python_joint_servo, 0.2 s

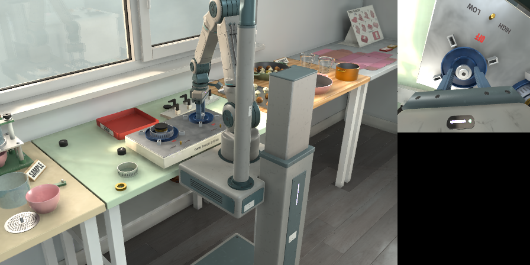R joints 13 12 -5 134 2 35 -50, 387 -105 83, -1 0 -100, -51 86 1, 49. Torso joints 481. Base. Camera -801 1013 795, 66 -61 -44, -69 -73 -1
arm.servo_j([0.226, 0.216, -0.095, 2.332, 0.039, 0.603, -0.880])
arm.gripper.move(0.049)
torso.move(0.481)
base.move(0.000, 0.000, 0.000)

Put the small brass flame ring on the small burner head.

arm.servo_j([0.223, 0.202, -0.095, 2.330, 0.036, 0.619, -0.875])
